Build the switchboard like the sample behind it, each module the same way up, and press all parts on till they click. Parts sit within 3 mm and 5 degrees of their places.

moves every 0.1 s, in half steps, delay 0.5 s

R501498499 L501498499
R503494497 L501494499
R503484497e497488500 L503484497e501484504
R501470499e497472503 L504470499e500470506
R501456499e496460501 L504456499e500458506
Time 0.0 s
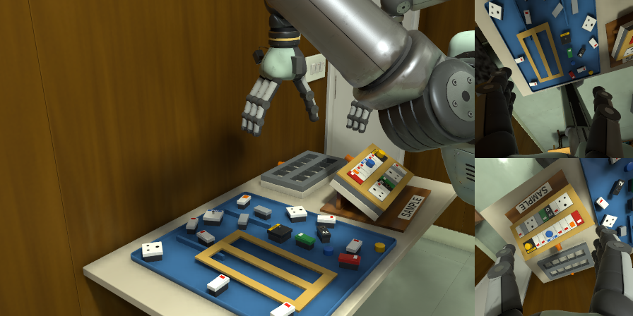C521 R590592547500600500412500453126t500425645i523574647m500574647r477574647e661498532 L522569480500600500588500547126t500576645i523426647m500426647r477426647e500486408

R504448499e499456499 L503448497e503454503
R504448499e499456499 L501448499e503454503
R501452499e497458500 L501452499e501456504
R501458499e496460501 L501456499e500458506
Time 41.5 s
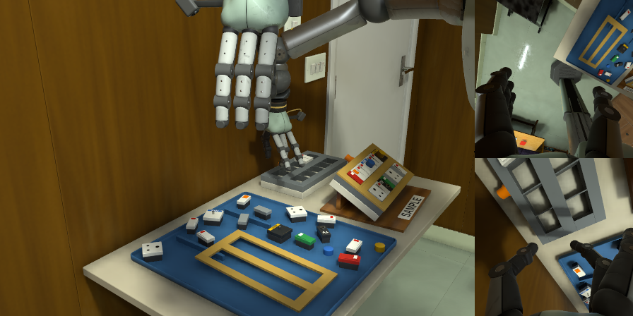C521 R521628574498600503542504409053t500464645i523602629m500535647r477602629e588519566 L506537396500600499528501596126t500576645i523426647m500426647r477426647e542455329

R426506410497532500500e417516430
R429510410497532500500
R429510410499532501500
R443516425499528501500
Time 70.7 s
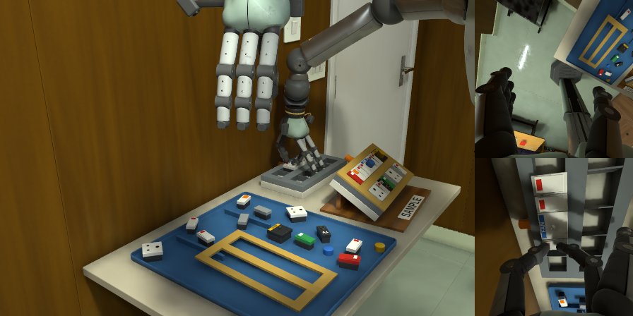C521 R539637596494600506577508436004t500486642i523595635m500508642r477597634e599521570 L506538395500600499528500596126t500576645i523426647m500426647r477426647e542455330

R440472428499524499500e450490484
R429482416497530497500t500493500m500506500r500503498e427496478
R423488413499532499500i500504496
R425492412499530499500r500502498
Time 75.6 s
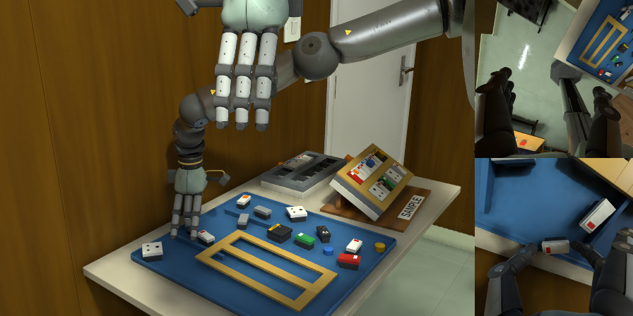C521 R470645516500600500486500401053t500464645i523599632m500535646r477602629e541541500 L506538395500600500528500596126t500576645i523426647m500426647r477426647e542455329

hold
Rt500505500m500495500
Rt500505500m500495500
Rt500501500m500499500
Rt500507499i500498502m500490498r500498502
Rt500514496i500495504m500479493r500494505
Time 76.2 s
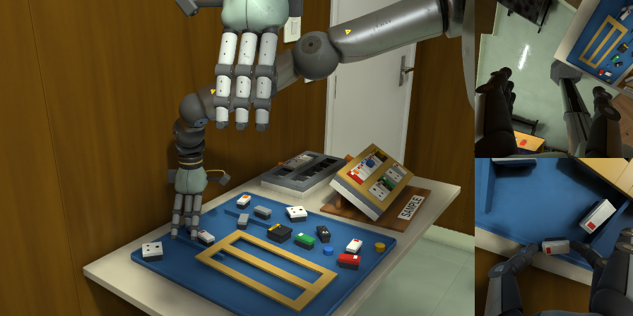C521 R470645516500600500486500401048t500466645i523602630m500532646r477602629e541541500 L506538395500600500528500596126t500576645i523426647m500426647r477426647e542455329

Rt500519494i500494505m500471489
Ri500494505r500494505
R506490500t500520494i500494505m500471490r500494505
R506476500i500494505r500493505
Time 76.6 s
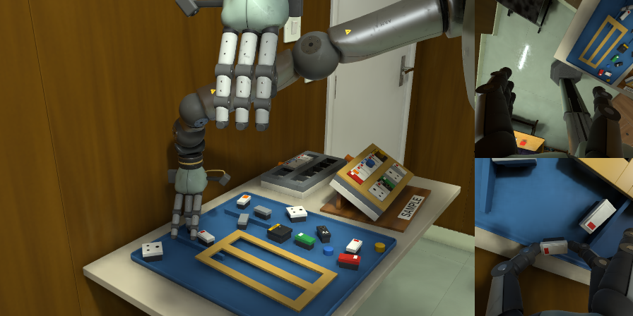C521 R470645516500600500486500401042t500469645i523602629m500529646r477602629e541541500 L506538395500600500528500596126t500576645i523426647m500426647r477426647e542455329

R513460507i500493505r500493505
R524444516500496500500
R539438535499486499500r500495503
R559444560499476499500i500498501
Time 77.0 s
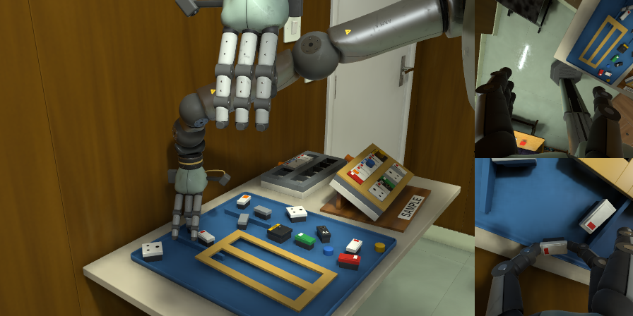C521 R470645516500600500486500401039t500471644i523596635m500527646r477596635e541541500 L506538395500600500528500596126t500576645i523426647m500426647r477426647e542455329

R576458577499470499500i500498501
R580470582500466500500i500497502r500497502
R578480580499466499500i500496502r500497502
R578484583499466499500
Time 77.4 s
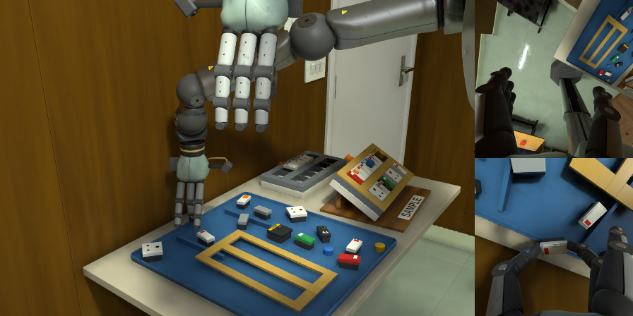C521 R473634519499600500490500400039t500471644i523589640m500527646r477588640e542528516 L506538395500600500527500596126t500576645i523426647m500426647r477426647e542455329

R577488581500468500500i500498501r500499500
R578492583500468500500i500498501r500501499
R580494587499466499500i500497501r500500499
R578494586499466499500i500498501r500498501e565504549
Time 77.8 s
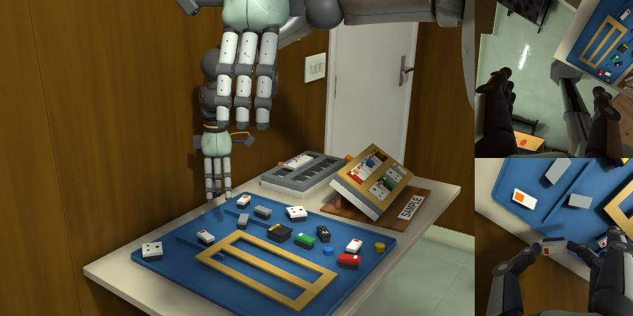C521 R489627537499600500515500401039t500471644i523586642m500527646r477585643e555518541 L506537396500600499528500596126t500576645i523426647m500426647r477426647e542455329

R578496583500466500500i500498501r500496502e567504544
R580500584500466500500i500497501r500496502e563502540
R574502581500468500500e557506529
R575506580501468499500e552506523
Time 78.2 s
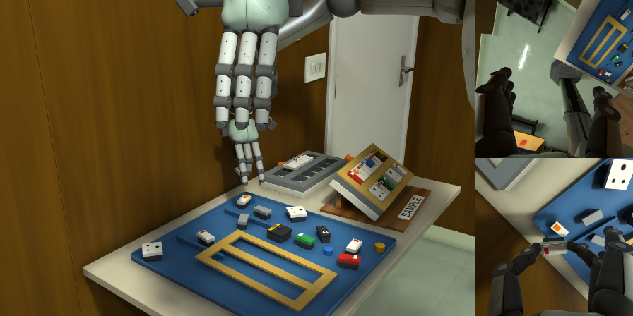C521 R506625556500600499539500408039t500471644i523582643m500527646r477584643e570513556 L506538396500600500527500596126t500576645i523426647m500426647r477426647e542455329

R571508576501468499500e546512520
R560512564500474500500e538516514
R545516548500482500500e524514505
R526518528501488501500
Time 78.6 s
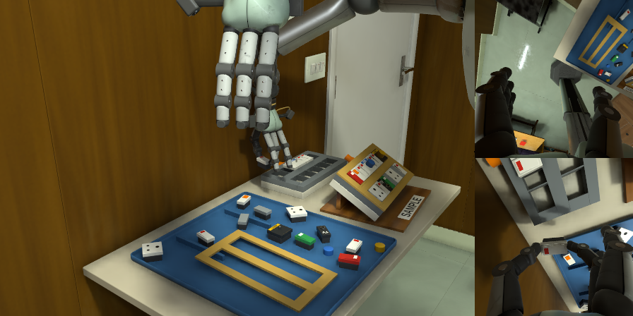C521 R522625575500600499561499421039t500471644i523579645m500527646r477580645e585514565 L506537396500600499528501596126t500576645i523426647m500426647r477426647e542455329

R511516509
R504510502
R500502497
hold
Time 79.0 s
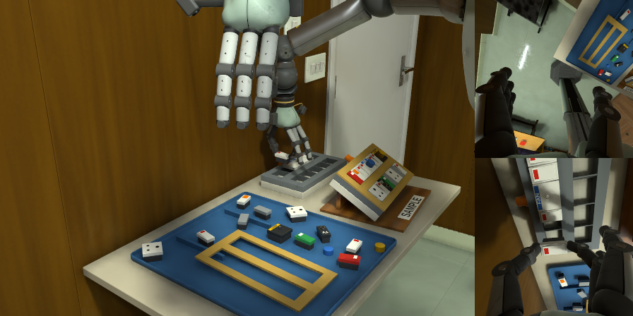C521 R535628590500600499575499434039t500471644i523578645m500527646r477579645e595516569 L506537396500600499528501596126t500576645i523426647m500426647r477426647e542455329

hold
hold
hold
R501498499500498500500
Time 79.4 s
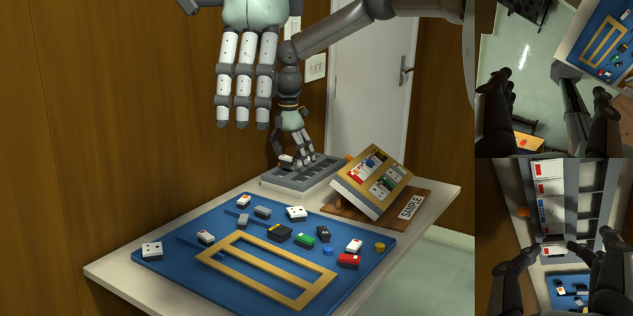C521 R536631592500600500577500436039t500471644i523578645m500527646r477579645e595517569 L506537396500600499528501596126t500576645i523426647m500426647r477426647e542455329

hold
R502498496500500500500
hold
hold
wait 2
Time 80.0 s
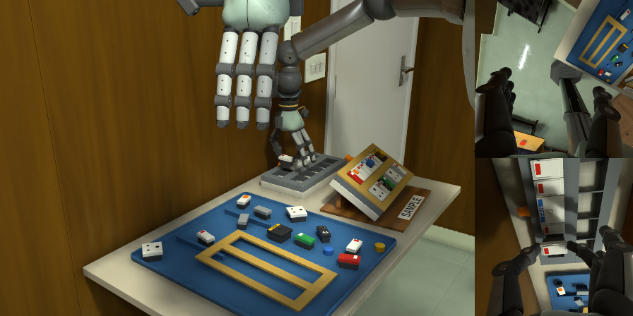C521 R536631592500600500577500437039t500471644i523578645m500527646r477579645e595517569 L506537396500600499528501596126t500576645i523426647m500426647r477426647e542455329

hold
R499498496
R496498496
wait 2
R503496497
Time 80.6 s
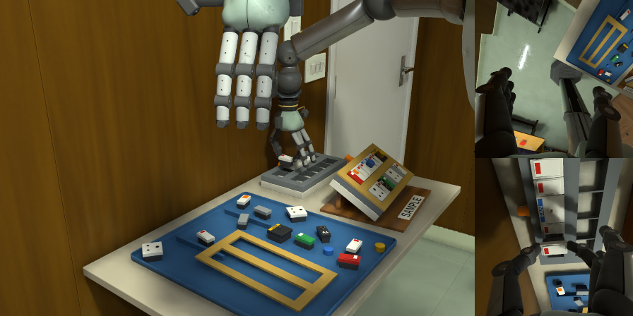C521 R536631591500600500577500436039t500471644i523578645m500527646r477579645e595517569 L506537396500600499528501596126t500576645i523426647m500426647r477426647e542455329

hold
R503500497
R504510499500502500500
R506516500
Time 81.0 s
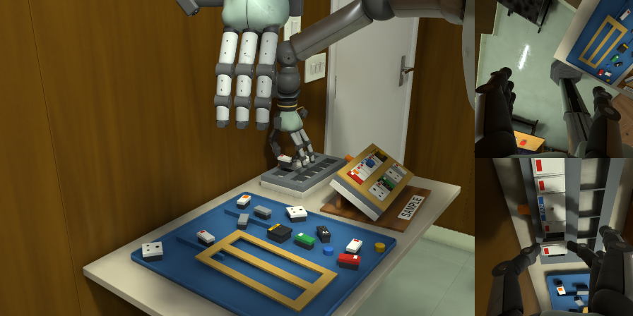C521 R536631591500600500577500436039t500471644i523578645m500527646r477579645e594518569 L506537396500600499528501596126t500576645i523426647m500426647r477426647e542455329

R504516499
R503512500
R501508499
R502508496
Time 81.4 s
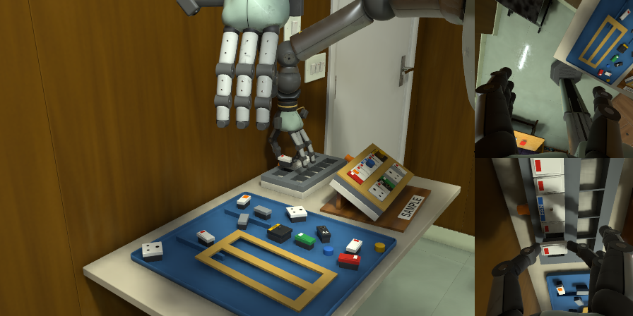C521 R536632591500600499577500436039t500471644i523578645m500527646r477579645e594518569 L506537396500600499528501596126t500576645i523426647m500426647r477426647e542455329

R502510496
R500512494
R499514493
R500512497
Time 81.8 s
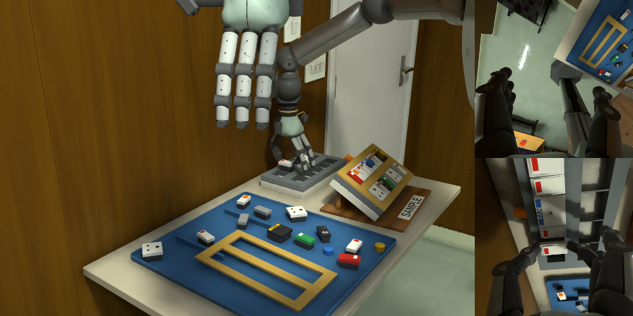C521 R536636592500600499577499436039t500471644i523578645m500527646r477579645e593520568 L506537396500600499528501596126t500576645i523426647m500426647r477426647e542455329

hold
hold
R500502497t500515496m500476493r500499500
R500500497t500506499m500491498
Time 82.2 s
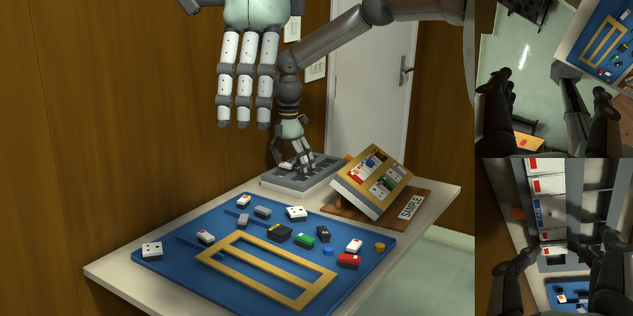C521 R536638591500600500576500436039t500471644i523578645m500527646r477579645e592521568 L506537396500600499528501596126t500576645i523426647m500426647r477426647e542455329

R500498497t500499500m500500501r500501500
R500498497m500501500r500501500
R502496496t500499500
R502494496t500499500
R500482497t500498500m500502500
R500470497t500497500
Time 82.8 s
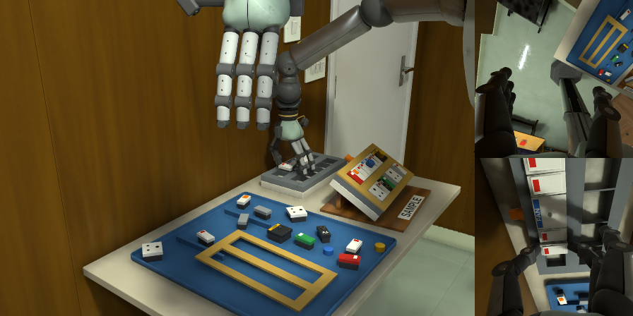C521 R536638591500600499576500436040t500471645i523578645m500528646r477578645e592521568 L506537396500600499528501596126t500576645i523426647m500426647r477426647e542455330

R503470497t500498500
R503474497i500510495r500509495
R504484499t500499500i500514492m500501500r500514492
R501494499i500514492r500517489
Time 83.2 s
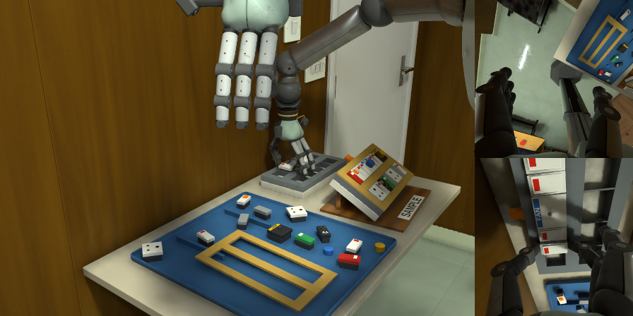C521 R536638591500600499577499436043t500469645i523578645m500530646r477579645e593521568 L506537396500600499527501596126t500576645i523426647m500426647r477426647e542455329

Ri500513491m500501500r500512491
Ri500511492r500510492
Rt500501500i500509493m500498500r500507494
R502496496503500503500t500505500m500495500
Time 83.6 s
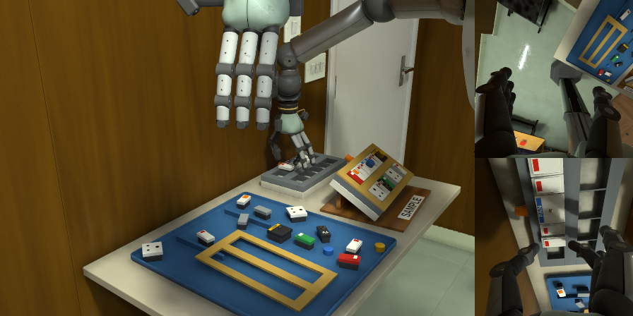C521 R536632591500600499576500436047t500467645i523583643m500531646r477583643e595518569 L506537396500600499527501596126t500576645i523426647m500426647r477426647e542455329

R502498496504500504500t500508500m500491500
R502498496504498504500t500511500m500489500
R503498494504498504500t500511500m500489500
R502498496504500504500t500502500m500497499
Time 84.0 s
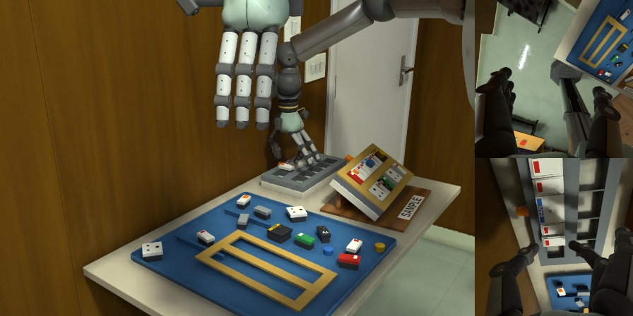C521 R536632591500600499577500436048t500466645i523599632m500532646r477599632e595518569 L506537396500600499528501596126t500576645i523426647m500426647r477426647e542455329

R502500496504500504500t500505499i500497502m500492498r500497503
Rt500501500i500500499m500498500r500501500
Rt500504500i500501499m500498501
Rt500500501m500501501r500501499
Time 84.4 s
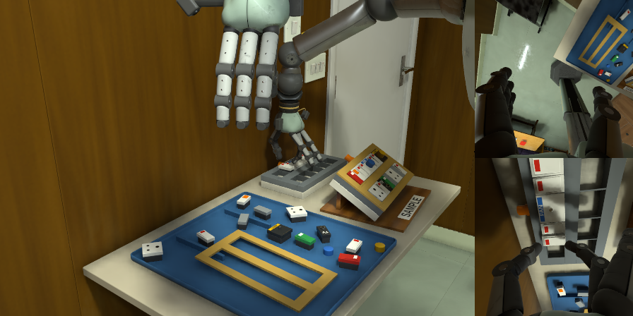C521 R536632591497600502577503436030t500474645i523602630m500523647r477602629e598518570 L506537396500600499528501596126t500576645i523426647m500426647r477426647e542455329

Rt500503499i500500501m500495498r500499501
Rt500500501i500501500m500499500r500501499
R501500499t500501500m500499500
R501508499t500503499i500499501m500496499r500500499
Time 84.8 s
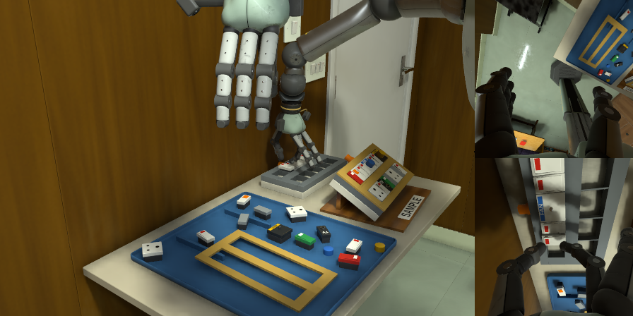C521 R536632590495600504577507436020t500479644i523600630m500516646r477603629e599518570 L506537396500600499528501596126t500576645i523426647m500426647r477426647e542455329

R502518496t500501500i500500499m500501501r500501499
R502524496t500502500i500501499m500499500
R501526499t500500501m500503501
R501526499t500500501i500503497m500504502r500504496
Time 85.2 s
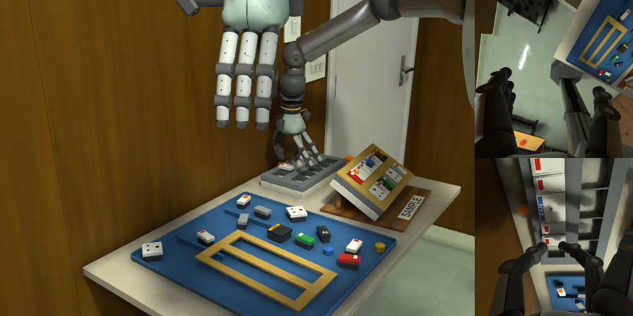C521 R536632591495600504577507436017t500480645i523603629m500515646r477601631e599518570 L506537396500600499528501596126t500576645i523426647m500426647r477426647e542455329

R501524499500498500500i500502498m500503502r500503497
Rt500503499i500501499m500498500r500501499
Rt500506498i500498502m500493499r500498501
Rt500508497i500495504m500490497r500495504
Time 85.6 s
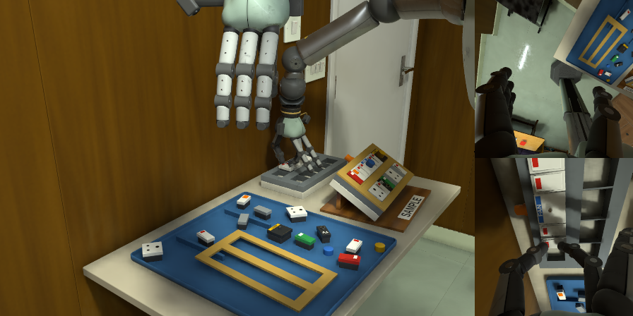C521 R536636590495600504577507436014t500481644i523600631m500513645r477600632e598520570 L506537396500600499528500596126t500576645i523426647m500426647r477426647e542455330

Ri500493505r500494505
R504514496t500505499i500494505m500495499r500498502
R507490493t500497501i500499501m500505502r500502498
R506466489497502497500t500485503i500506496m500520505r500507495
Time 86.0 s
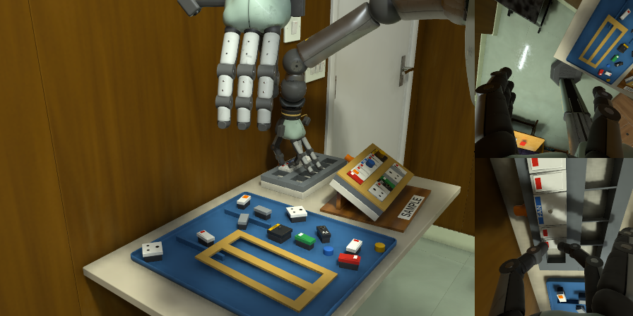C521 R536637591494600505577508437014t500482644i523600632m500513644r477599632e597520569 L506537395500600500528500596126t500576645i523426647m500426647r477426647e542455330

R487458474499520499500t500479502i500507494m500528504r500509493
R469462455499538499500t500481502i500504496m500524503r500507494e471484492
R455476438497552497500i500504497
R447486429497560497500m500506500r500504496
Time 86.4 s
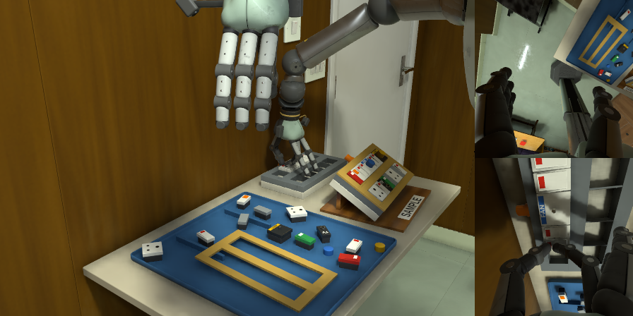C521 R535637591494600505577508437001t500486642i523593637m500505642r477592638e598520570 L506538396500600499527501596126t500576645i523426647m500426647r477426647e542455330

R444494426497564497500t500497500r500506495
R443496428497566497500i500504496
R447500429496564498500i500504496
R446502425497564500500
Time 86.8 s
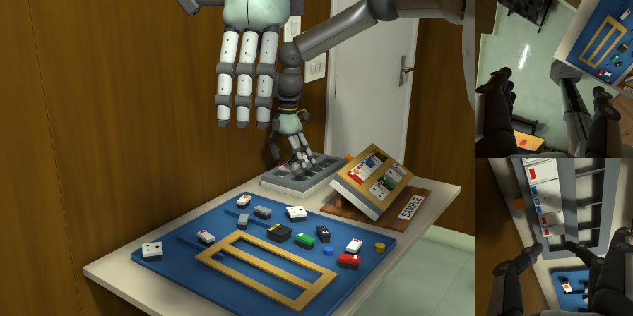C521 R531630584496600504563506423045t500468645i523596635m500531647r477597634e594517569 L506537396500600499527501596126t500576645i523426647m500426647r477426647e542455329

R447506426497564500500
R447508429496564501500
R455512441497556503500
R463518449499544501500
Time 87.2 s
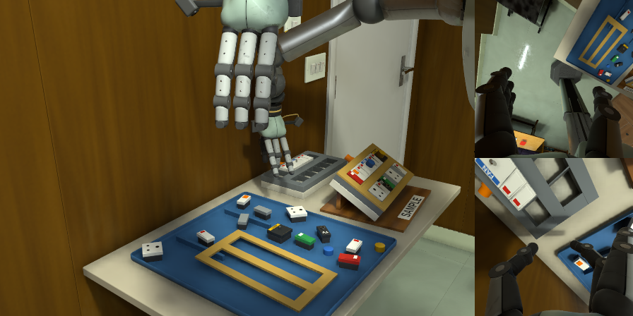C521 R519629569500600503520503402053t500464645i523598633m500535647r477601631e582521563 L506538396500600499527501596126t500576645i523426647m500426647r477426647e542455329

R478522468499528501500
R489520486499514501500
R499514496500506500500
R501506499
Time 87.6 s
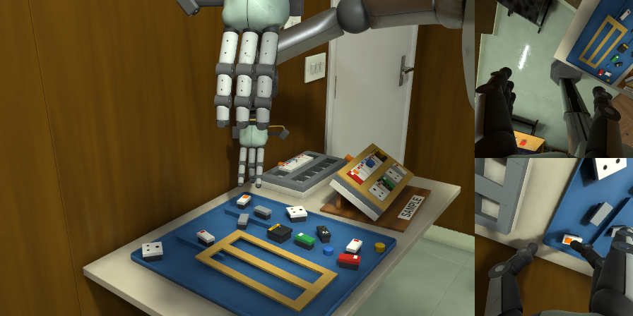C521 R507631553500600500473500404053t500464645i523598633m500535647r477602629e572526556 L506537396500600499528501596126t500576645i523426647m500426647r477426647e542455329

hold
hold
hold
hold
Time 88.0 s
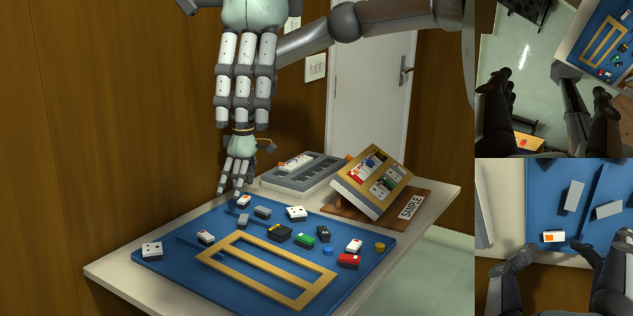C521 R502636547500600499455499411053t500464645i523598633m500535647r477602629e568530552 L506538396500600499528500596126t500576645i523426647m500426647r477426647e542455329

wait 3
R503512500
R503526500
R504532499
R501528499e489512486
R501520499e490508487
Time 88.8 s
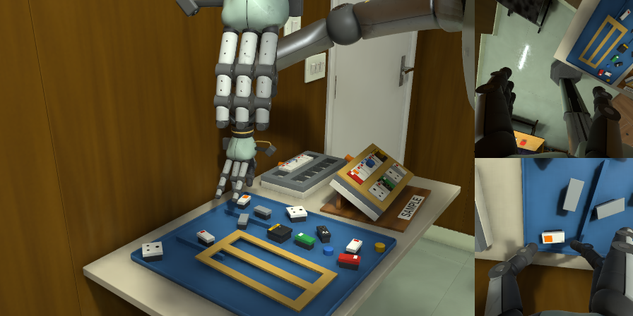C521 R502636547500600500455500411053t500464645i523598633m500535647r477602629e568530552 L506537396500600499527500596126t500576645i523426647m500426647r477426647e542455329

R501510499e490506490
hold
R503500497499502501500
hold
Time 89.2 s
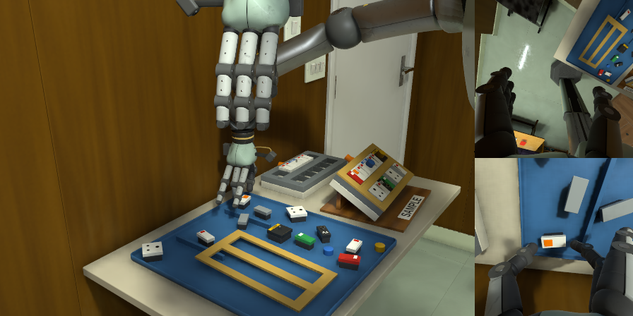C521 R502642547500600500455500411053t500464645i523598633m500535647r477602629e566533550 L506537396500600499528500596126t500576645i523426647m500426647r477426647e542455329

R503498500500500500500
Rt500502500m500498500
Rt500505500m500495500
hold
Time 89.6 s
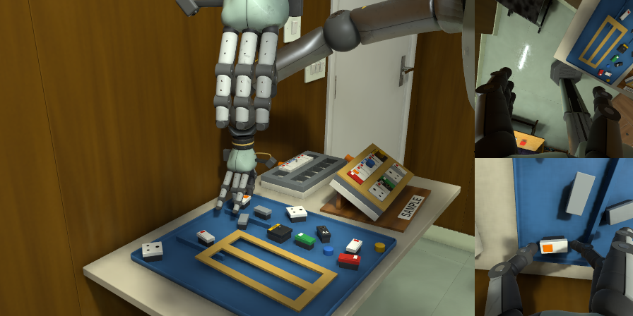C521 R502645547500600500455500411053t500464645i523598633m500535647r477602629e566534549 L506537396500600499527500596126t500576645i523426647m500426647r477426647e542455329

Rt500505500m500495500
Rt500505500m500495500
Rt500504499m500495499
Rt500510497i500502498m500485496r500498502
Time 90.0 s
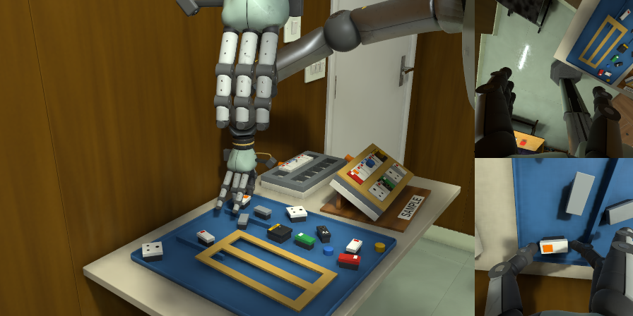C521 R502645547500600499454499411050t500465645i523598633m500533647r477602629e566534549 L506537396500600499528500596126t500576645i523426647m500426647r477426647e542455329

Rt500517495i500499501m500474491r500495505
R501496499t500519494i500496503m500471489r500492507
R503482497t500520494i500495504m500470489r500493506
R504466499500498500500i500495504r500494505
R511446509500490500500i500495504r500494504
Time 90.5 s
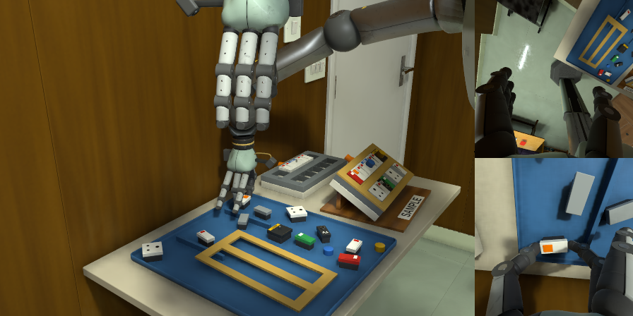C521 R502645547500600499454499411042t500470645i523598633m500529647r477602629e566534549 L506537396500600499528500596126t500576645i523426647m500426647r477426647e542455329

R521434522500478500500r500495503
R537440542500458500500
R551456559500440500500r500495503
R555472567500432500500r500494504
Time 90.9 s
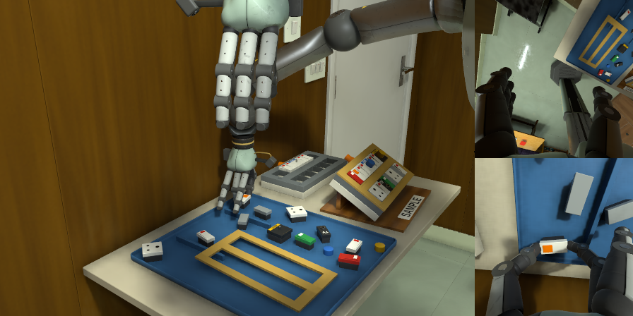C521 R502642547500600499455499411039t500471645i523594637m500527646r477595636e567532551 L506538396500600499528500596126t500576645i523426647m500426647r477426647e542455329

R555482569500430500500
R555488569500430500500
R553492565501432501500r500499500e539478521
R553496565501432501500e532482519
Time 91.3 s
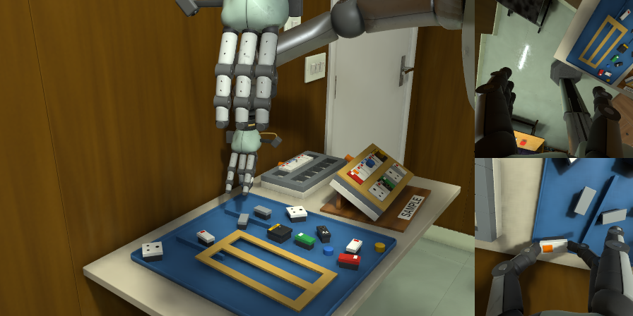C521 R508630554500600499477499403039t500471645i523588641m500527646r477589640e575524559 L506538395500600500528500596126t500576645i523426647m500426647r477426647e542455329

R553500565500434500500e526486514
R547504555500444500500r500498501
R537508545501454501500i500501499r500496502
R525514529501468501500
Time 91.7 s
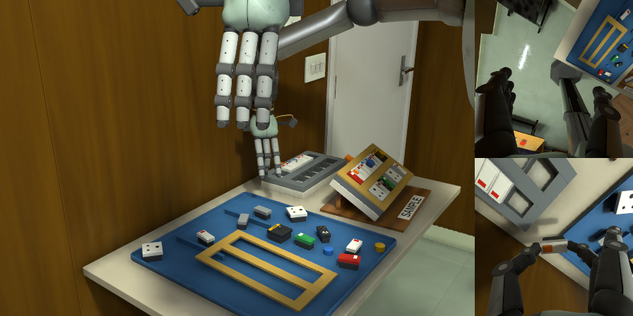C521 R519627570500600500529500404039t500471645i523588641m500527646r477584643e586518565 L506537396500600499528501596126t500576645i523426647m500426647r477426647e542455329

R514516515500482500500
R507512504501492499500
R503506497
hold
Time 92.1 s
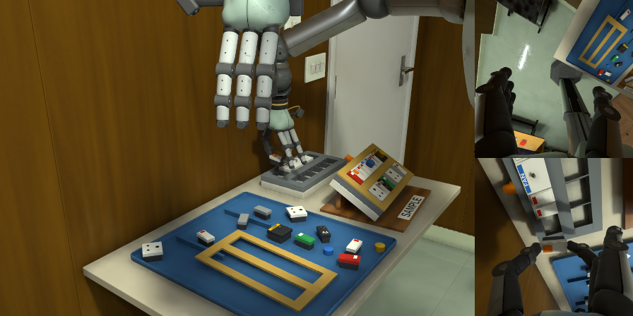C521 R530628583500600500569500428039t500471645i523588641m500527646r477583643e592516568 L506537396500600499527501596126t500576645i523426647m500426647r477426647e542455329

hold
hold
R501498499
hold
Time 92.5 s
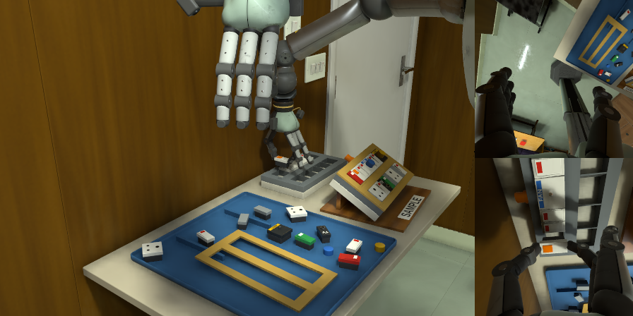C521 R532631587500600500578500437039t500471645i523584643m500527646r477580645e592517568 L506537396500600499528501596126t500576645i523426647m500426647r477426647e542455329

hold
hold
R503506497
R504514496
R502516496
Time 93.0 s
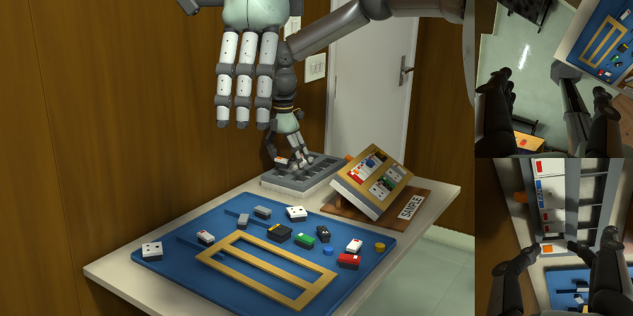C521 R532631587500600500577500437039t500471645i523584643m500527646r477580645e592517568 L506537396500600499528501596126t500576645i523426647m500426647r477426647e542455329

R500514497
R501512499
R503508500
R503508497
R503512497
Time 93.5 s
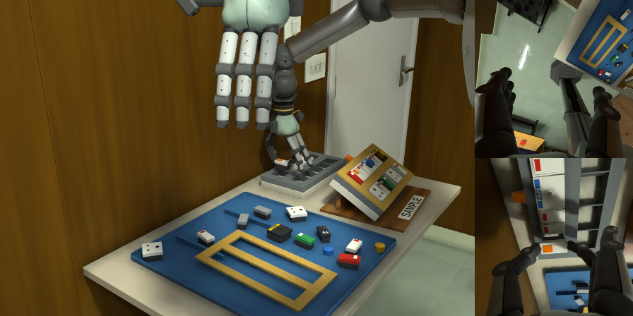C521 R532634586500600500577500437039t500471645i523584643m500527646r477580645e591519567 L506537396500600499528501596126t500576645i523426647m500426647r477426647e542455329

R501514499
R501512499
R501510499
hold
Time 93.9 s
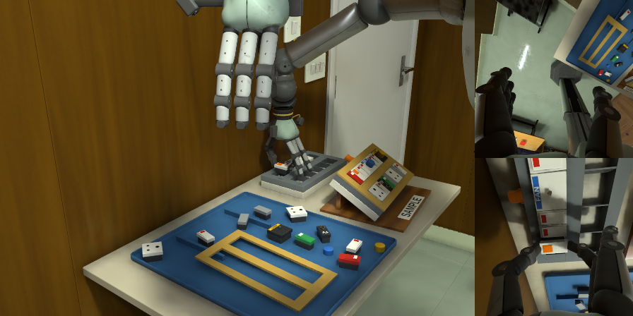C521 R532637586500600500577500437038t500471644i523584643m500527646r477580645e590520567 L506537396500600499528501596126t500576645i523426647m500426647r477426647e542455329

hold
R503502500t500515496i500503498m500478493r500499500
R503500500t500505499i500501499m500492499
R503498500t500499500i500501500m500500501r500501500
